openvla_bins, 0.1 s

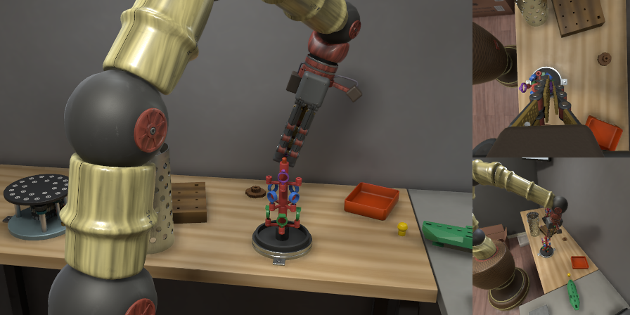R 102 -6 1106, -31 88 36, 14 -33 93, 5. Base. Camera 606, 0 -92 -38

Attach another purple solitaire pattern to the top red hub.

128 130 129 128 128 128 0 128 128 128
